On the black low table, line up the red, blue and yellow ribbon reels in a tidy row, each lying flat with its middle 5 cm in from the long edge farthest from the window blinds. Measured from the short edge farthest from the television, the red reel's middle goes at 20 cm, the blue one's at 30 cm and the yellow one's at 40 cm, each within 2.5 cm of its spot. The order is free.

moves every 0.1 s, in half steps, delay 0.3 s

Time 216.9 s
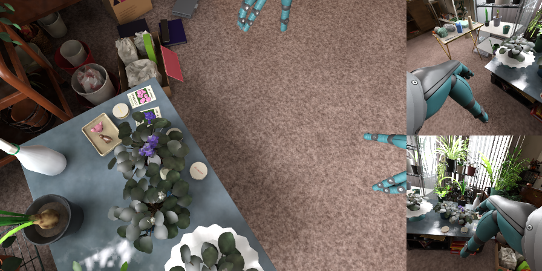C570 R540622363486587452407472477096t515488623i521606624m504606625r487607622e589653453 L597636279461591511495485599096t515512623i521394624m504394625r487393622e681605239

hold
B504500504
B515500513
B530500526
B543499538
B553498547
B558496552
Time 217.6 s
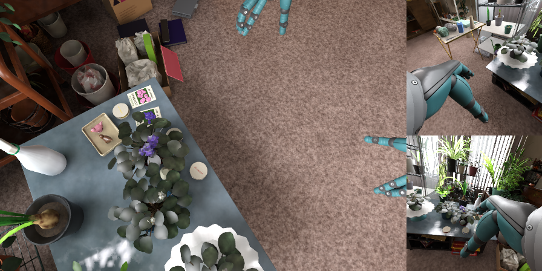C570 R537622356488587452408472473096t515488623i521606624m504606625r487607622e581653447 L597637273461591510491485599096t515512623i521394624m504394625r487393622e681605236

B558494552
B554492549
B546491543
B535492534
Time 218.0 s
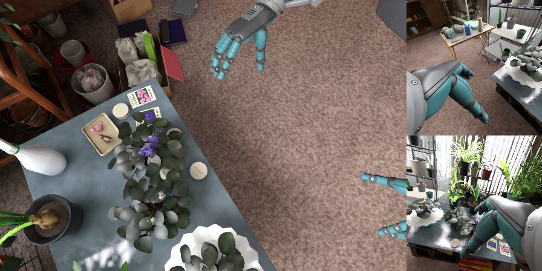C570 R521622326494587450412472461096t515488623i521606624m504606625r487607622e558653427 L591636252459591505478486597096t515512623i521394624m504394625r487393622e681605229

B522494522
B509498509
hold
hold
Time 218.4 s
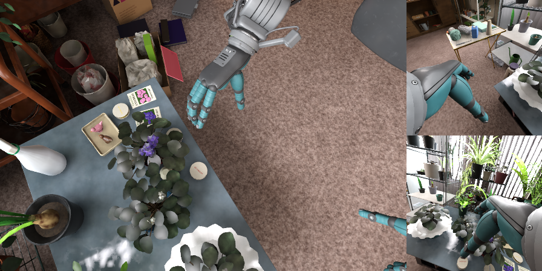C570 R509621301500587450418472451096t515488623i521606624m504606625r487607622e532653403 L588636235459591500467486593096t515512623i521394624m504394625r487393622e681605223

hold
hold
hold
hold
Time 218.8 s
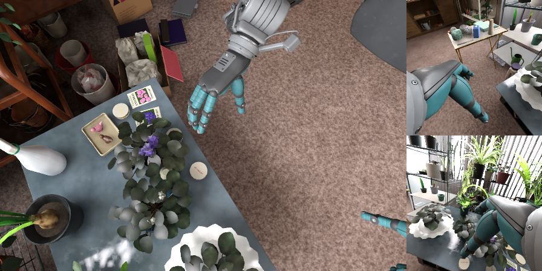C570 R510622300500587450418472450096t515488623i521606624m504606625r487607622e530653400 L589636236459591500466485593096t515512623i521394624m504394625r487393622e681605222

hold
hold
hold
hold
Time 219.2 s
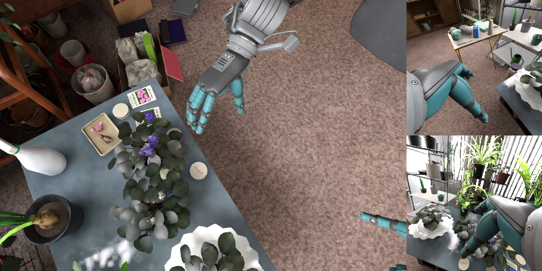C570 R510622300500587450418472450096t515488623i521606624m504606625r487607622e530653400 L589636235459591499466485593096t515512623i521394624m504394625r487393622e681605222

Ri499500500m500493500r500499500
Ri497500500m500467494r500480501
Ri495500500m501444473r501448487
Ri495500500m502448456r502437457
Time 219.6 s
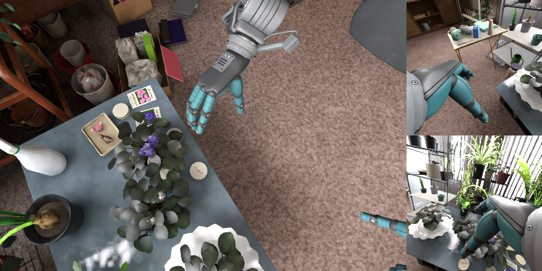C570 R510622300500587450418472450096t515488623i521606624m504606625r487607622e530653400 L589636235459591499466485593096t515512623i521394624m504394625r487393622e681605222

Rm501471460r502457447
Rr502485460
Rm501498493r501498486
Rm501499494r500500494
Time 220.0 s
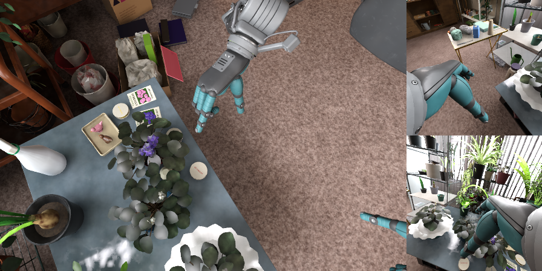C570 R510622300500587450418472450072t515488623i516605624m505545585r489541584e530653400 L589636235459591499466485593096t515512623i521394624m504394625r487393622e681605222

hold
Rm500500497
hold
hold
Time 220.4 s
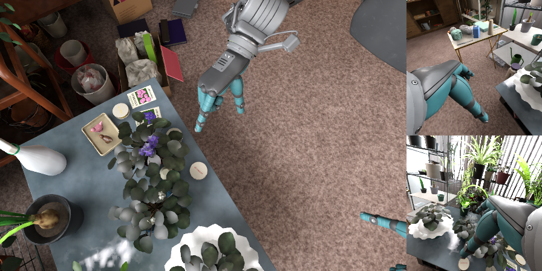C570 R510622300500587450418472450072t515488623i515605624m506543576r490540568e530653400 L589636235459591499466485593096t515512623i521394624m504394625r487393622e681605222

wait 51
R498504500500502500500t500501501i500498501
R493526505498508498500t500505502i500491502
R487552509496518496500
R482576516497528494500t500505501
R481592524495534491500t500505500
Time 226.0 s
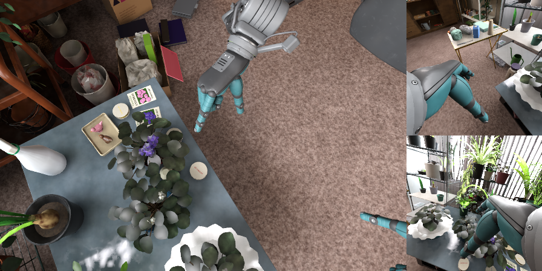C570 R509623300500586450417472452071t515488623i515605624m506543574r490540566e530653400 L589636235459591499466485593096t515512623i521394624m504394625r487393622e681605222

R481598530495536491500t500508502i500494501m500500499r500500499
R481600532495536491500t500503500i500500499m500501500r501500500
R479598532495536493500t500506501i500494501m500500499r500500499e579520530
R479594532495536493500t500513501i500487501m500500497r500500497e574516522
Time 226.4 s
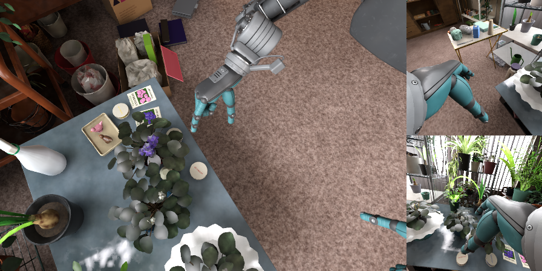C570 R505640304494585447407476471059t515496625i515596626m506543574r490540566e542659408 L589636235459591500466485593096t515512623i521394624m504394625r487393622e681605222

R478590536495538491500t500498499i500503500m500499500r500500501e573514512
R480586538495538491500i500507499m500500501r500500501e572512503
R482582540495536491500e568512499
R483580545495536491500e563510494
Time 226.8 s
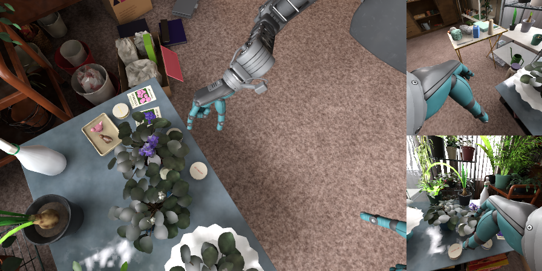C570 R500660311485583446402481498045t515505626i515586627m506544572r490540564e560664414 L589636235459591500466485593096t515512623i521394624m504394625r487393622e681605222

R481578546495536491500e557508492
R477576548495536491500e550506485
R469578545495538491500e521504490
R462578538495536493500e497504492
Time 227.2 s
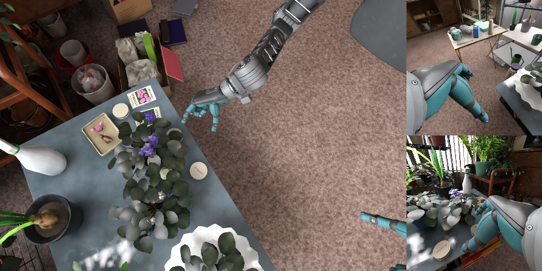C570 R496678320476582448404488526057t515497624i515596626m506544574r490540566e575666414 L589636235459591500466485593096t515512623i521394624m504394625r487393622e681605222

R451574529495532493500e488510477
R448568519497528494500e477510469
R453554505496522496500e469508471
R462540500498516496500e466504478
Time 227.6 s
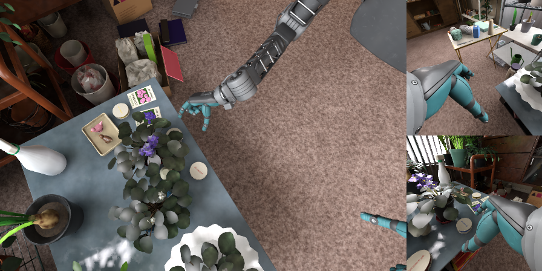C570 R488695329468582452414496551058t515497624i515596626m506544574r490540566e580667412 L589636235459591499466485593096t515512623i521394624m504394625r487393622e681605222

R478520500500510498500e477502490
hold
R502500500500500500500
hold
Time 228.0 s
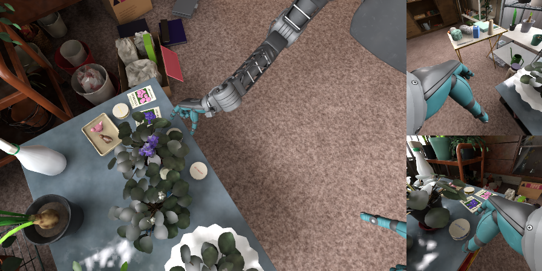C570 R478706330463582456423500564058t515497624i515596626m506544574r490540566e573669406 L589636235459591499466486593096t515512623i521394624m504394625r487393622e681605222

R498502498t500503500i500496500
R487506489t500505501i500496501
R476514475t500503500i500497500
R473522469t500505500i500497500
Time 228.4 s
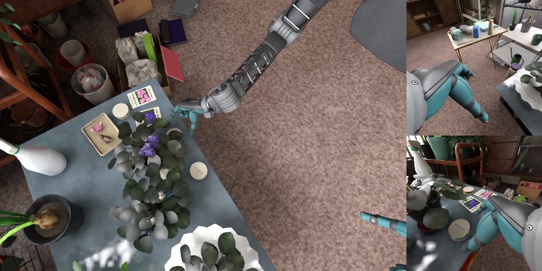C570 R478706330463582456423500564058t515497624i515596626m506544574r490540566e573669406 L589636235459591499466485593096t515512623i521394624m504394625r487393622e681605222

R475524469t500500499i500500499
R482524478t500504500i500498500
R489520487t500498500i500502500
R495510493i500501500
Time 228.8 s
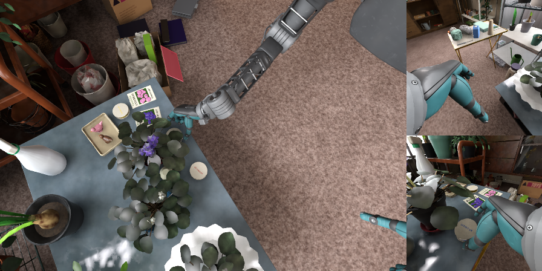C570 R472710324463582456423500564049t515503625i515591626m506544574r490540566e569670399 L589636235459591499466486593096t515512623i521394624m504394625r487393622e681605222

R498502498
hold
Rt500505500i500496500
Rt500511500i500489500
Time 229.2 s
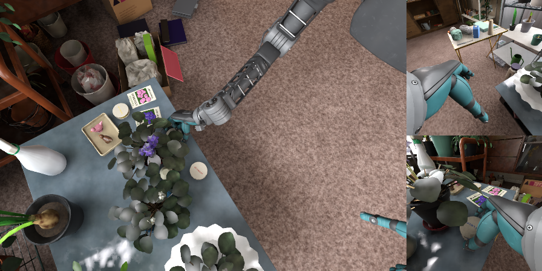C570 R471713322463582456423500564051t516502625i515592626m506544574r490540566e568670397 L589636235459591499466486593096t515512623i521394624m504394625r487393622e681605222

Rt500511500i500489500
Rt500511500i500489500
Rt500501500i500499500
Rt500506500i500494500m500500498r500500498
Rt500512499i501488499m500500497r500500497
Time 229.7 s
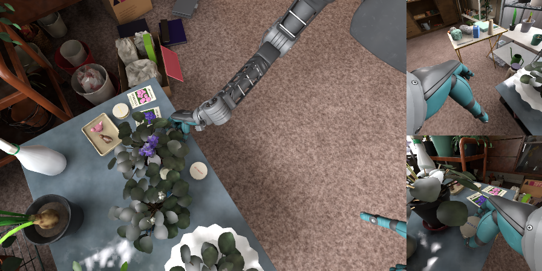C570 R471713323463582456423500564040t515509625i515584626m506544574r490540566e568670397 L589636235459591499466485593096t515512623i521394624m504394625r487393622e681605222

Rt500513499i501487499m500500497
R502498502t501515499i501485499m500500497r500500497
R505488507i501485499m500500497r500500497
R511476513m500500497e502496520
R512470517m500500497r500501497
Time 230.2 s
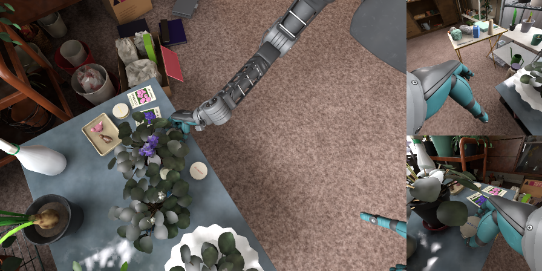C570 R471713323463582456423500564039t515510625i515584626m506544571r490540563e568670397 L589636235459591499466485593096t515512623i521394624m504394625r487393622e681605222

R512470517t501515499m500500497
R507482509
Rm500500497r500501497
R500500500
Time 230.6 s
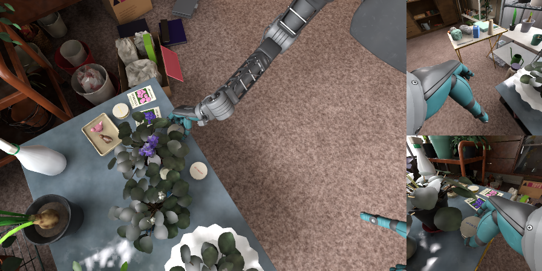C570 R473708326463582456423500564039t515510625i515583626m506544567r490541559e569670400 L589636235459591500466485593096t515512623i521394624m504394625r487393622e681605222

hold
R504500500m500501498r500501499
R525496493500496498500
R548490483500492498500
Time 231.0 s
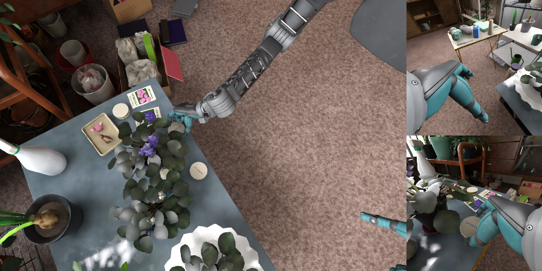C570 R474706326463582456423500564039t515510625i515583626m506544564r490542556e570669402 L589636235459591499466485593096t515512623i521394624m504394625r487393622e681605222

R572484469500486500500
R583482454500484502500e531500511
R581484434500482500500e504500502
R569486419500482500500e479502490
